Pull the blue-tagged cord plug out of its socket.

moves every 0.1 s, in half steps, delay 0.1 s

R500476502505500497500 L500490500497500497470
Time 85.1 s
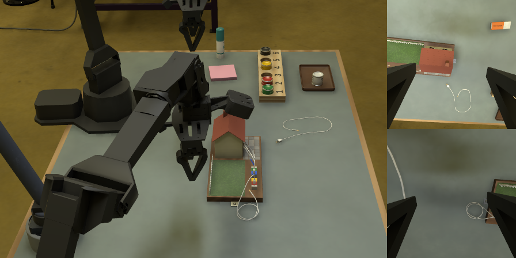C534 R495667462499600498498502600066 L496639536499600501499499600066

L508504488497488497500
L522526471497468497500
L538558447500444498500
L551588423500424498500
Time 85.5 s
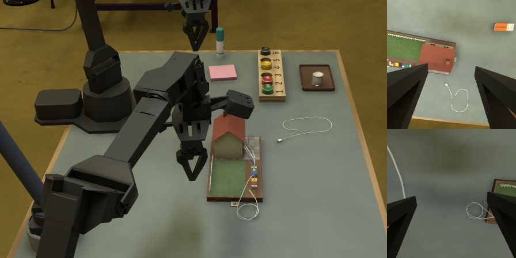C534 R495667462499600498498502600066 L497640535499600500492500600044

L559608412500410498500
L564616408500404498500
L564622410500402498500
L562622411498400498500
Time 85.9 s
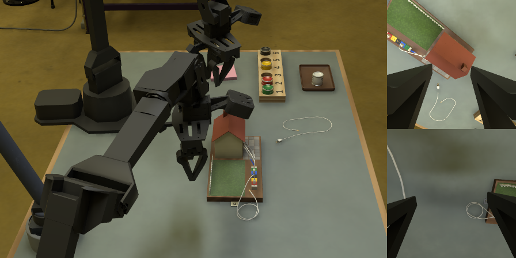C534 R495667462499600498498502600066 L507658521499600501440499580036

L563624413497400497500
L566626416497400497500
L558614430497412497500
L545592445497430495500
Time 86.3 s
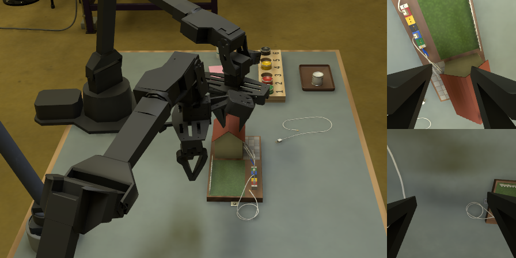C534 R495667462499600498498502600066 L517681509498600501406497534036

L528558461497454495500
L516526472497476495500
hold
hold
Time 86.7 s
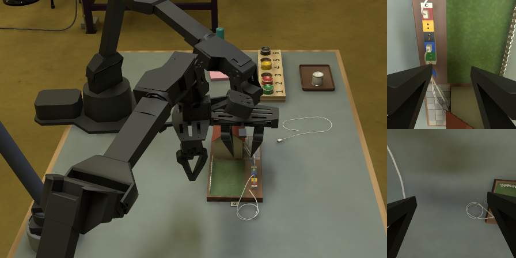C534 R495667462499600498498502600066 L521692505498600501400498508036

L508488488
L514496489493498495500
L522508487490496494486
L530518487488494492500
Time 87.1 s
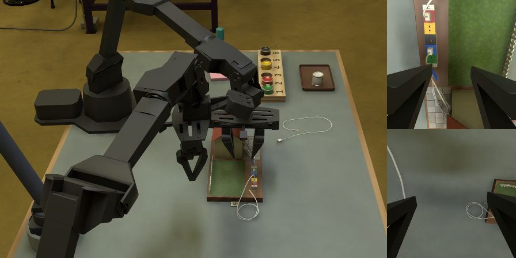C534 R495667462499600498498502600066 L521693504498600501400498507036

L535524490489494494500
L531526493490494494500
L525522494491494496500
L519514494
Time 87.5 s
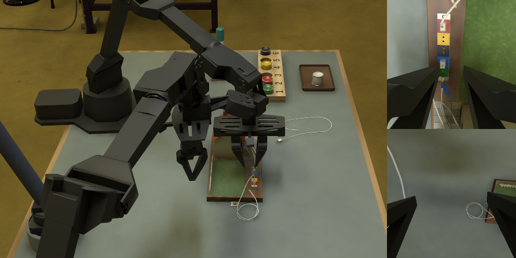C534 R495667462499600498498502600066 L525698502501600496400501505022

L513510495
L512504499
hold
hold
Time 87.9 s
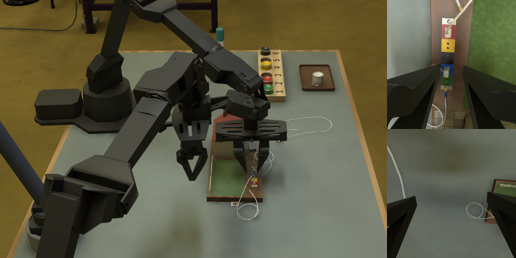C534 R495667462499600498498502600066 L526700502501600494400501504022

hold
hold
hold
hold
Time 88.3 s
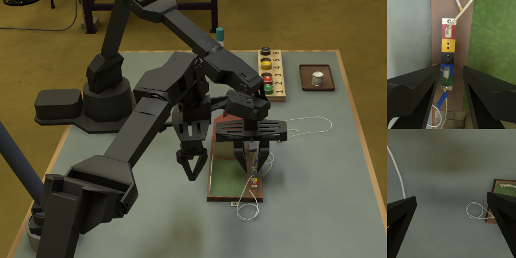C534 R495667462499600498498502600066 L526700502501600494400501504022

hold
hold
hold
hold
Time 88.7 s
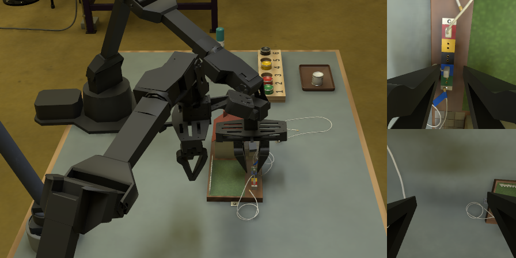C534 R495667462499600498498502600066 L526700502501600494400501504022

hold
hold
hold
hold
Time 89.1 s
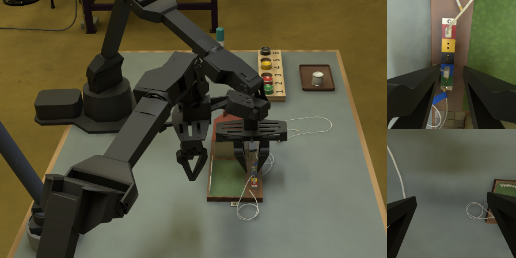C534 R495667462499600498498502600066 L526700502501600494400501504022

hold
hold
hold
hold
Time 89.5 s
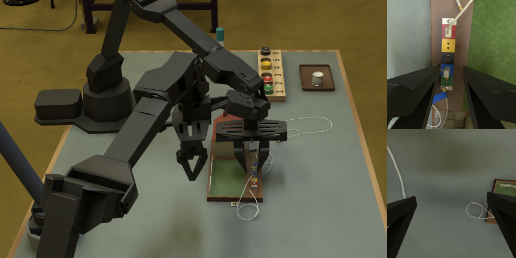C534 R495667462499600498498502600066 L526700502501600494400501504022

hold
hold
hold
hold
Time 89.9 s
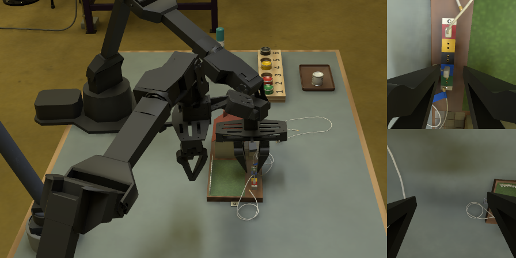C534 R495667462499600498498502600066 L526701502501600494400501504022

hold
hold
hold
hold
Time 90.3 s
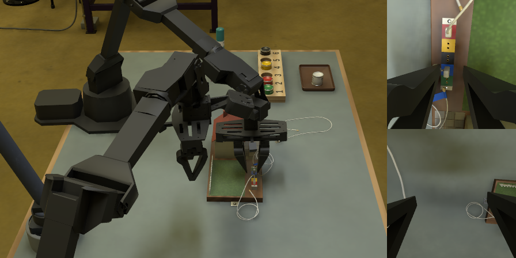C534 R495667462499600498498502600066 L526701502501600494400501504022

hold
hold
hold
hold
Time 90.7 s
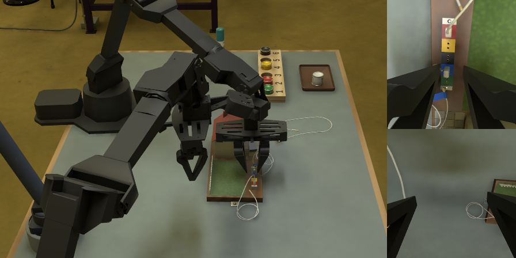C534 R495667462499600498498502600066 L526701502501600494400501504022

hold
hold
L516480497
L519466494498498498500
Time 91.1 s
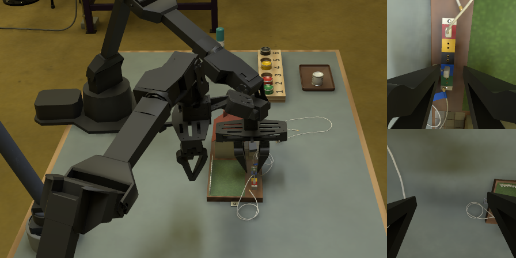C534 R495667462499600498498502600066 L526701502501600494400501504022

L523460491497498503500
L523460491497498505500
L519466492
hold
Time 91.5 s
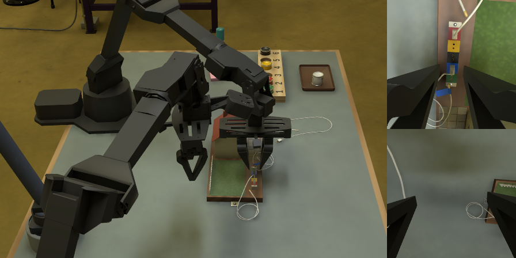C534 R495667462499600498498502600066 L528697501498600494400498503022

hold
hold
L509496496
L509508496
L510514498495498495500
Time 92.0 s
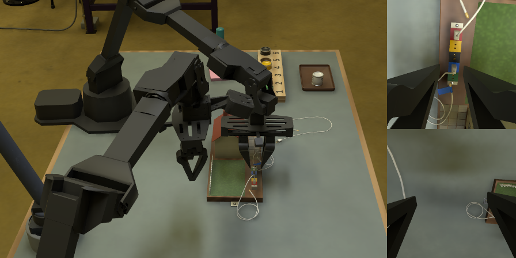C534 R495667462499600498498502600066 L528697501497600495400497503022

L506514501495498495492
L503508503497498497500
L503502505
L504496507500500500500
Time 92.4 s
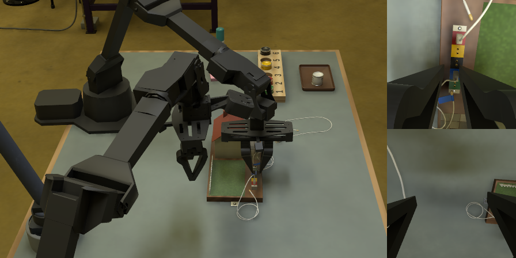C534 R495667462499600498498502600066 L528700500498600493400498502014

L504494507
L506492507500500500500
hold
hold
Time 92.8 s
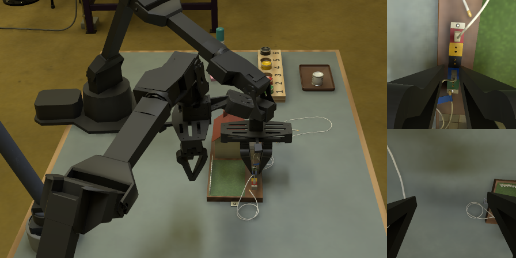C534 R495667462499600498498502600066 L528701501498600494400498503014

hold
L504490507500500500500
L501490512502498502500
L501490514
L503490512500498502500
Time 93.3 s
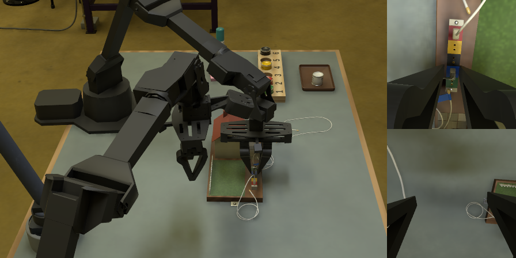C534 R495667462499600498498502600066 L528701501497600494400497503014

L506490507
hold
hold
L506488501498500498486
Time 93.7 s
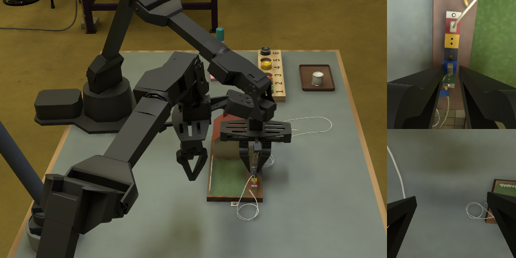C534 R495667462499600498498502600066 L527701503495600496400495502014

hold
hold
hold
hold
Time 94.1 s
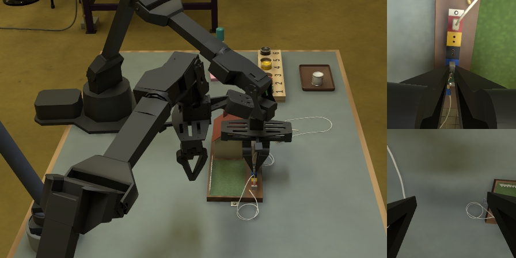C534 R495667462499600498498502600066 L527701503495600496400495502005

hold
L509466494496500493500
L512448491494498491500
L514436491494498489500
L515428493
L515420493
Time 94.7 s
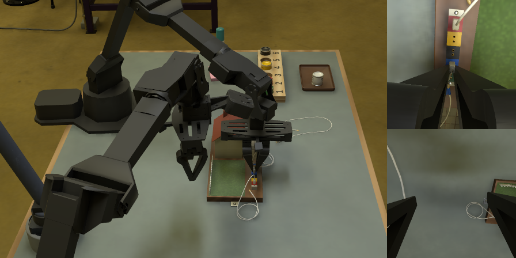C534 R495667462499600498498502600066 L527701503495600496400495501004

L515420493
L515432493
hold
hold
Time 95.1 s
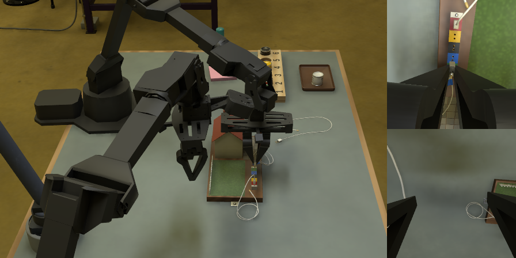C534 R495667462499600498498502600066 L528695503496600495400496501004

hold
hold
hold
hold
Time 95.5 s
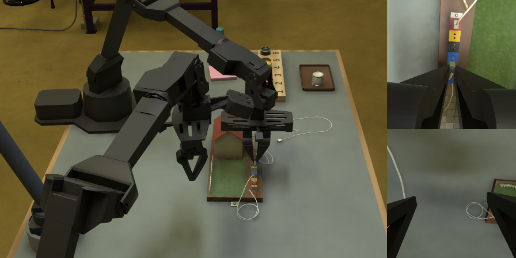C534 R495667462499600498498502600066 L528695503496600495400496501004

L492464493496500499500
L474470493497504505500
L459480492496504509500
L453492492496504511500
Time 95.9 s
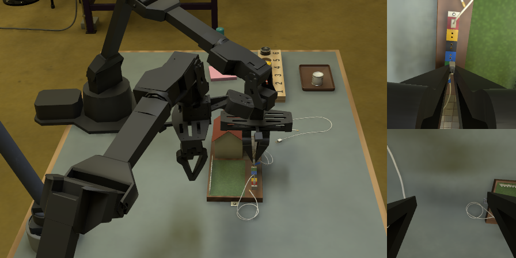C534 R495667462499600498498502600066 L527695503494600496400494501004

L459502489495504507500
L469506490
L481504490493502497500
L490498490
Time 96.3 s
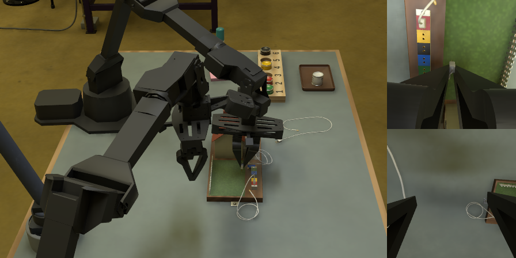C534 R495667462499600498498502600066 L520698503487599496401487502004

L496488491493502495500
hold
hold
hold
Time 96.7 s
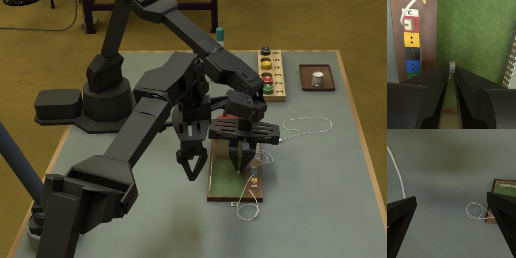C534 R495667462499600498498502600066 L519701503486599495401487502004

hold
L502476491
hold
hold
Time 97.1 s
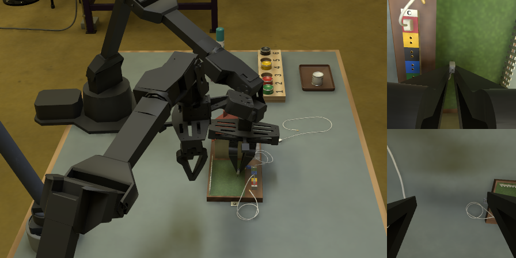C534 R495667462499600498498502600066 L518701503486599495401486502004

L502476491495502495520
hold
hold
hold
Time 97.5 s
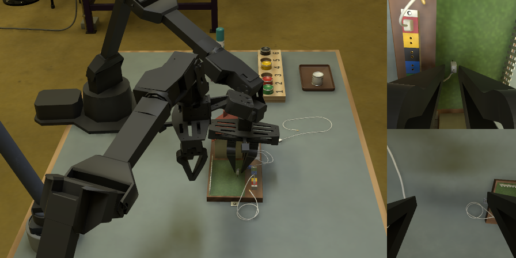C534 R495667462499600498498502600066 L518701503486599495401487502018

L502474491
L502456491
L500432492
L494396493
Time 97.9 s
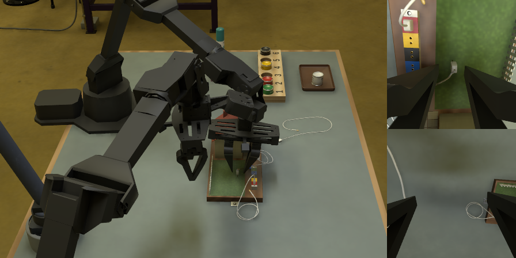C534 R495667462499600498498502600066 L518701503486599495401486502024

L488360490492502491540
L472346494492502491540
L458346495494502491540
L454368496494500493500
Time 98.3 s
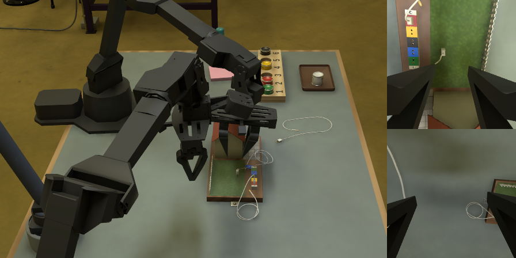C534 R495667462499600498498502600066 L516688504485599495401486503036

L458392493
L472422494
L484444493
hold
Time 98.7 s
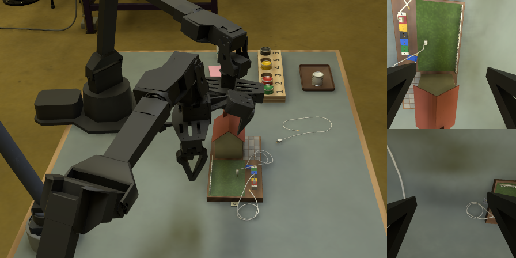C534 R495667462499600498498502600066 L509674504486599496401486503066

hold
hold
hold
hold
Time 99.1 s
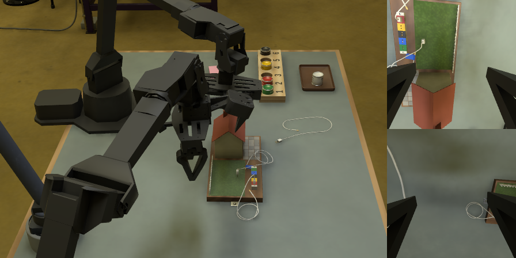C534 R495667462499600498498502600066 L508673504486599496401486503066

hold
hold
hold
hold
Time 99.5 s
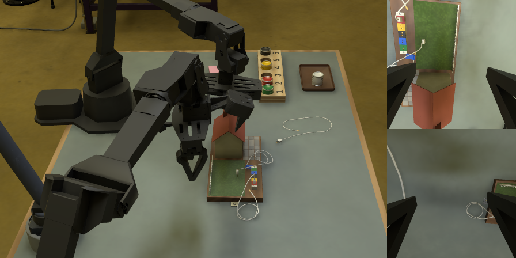C534 R495667462499600498498502600066 L508673504486599496401486503066

hold
hold
hold
hold
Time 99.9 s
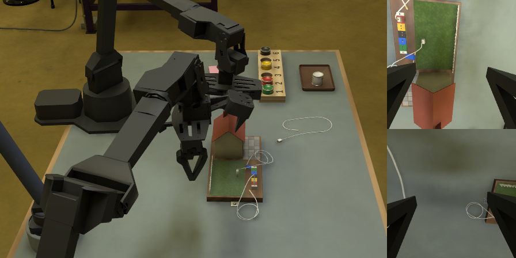C534 R495667462499600498498502600066 L508673504486599496401486503066

done
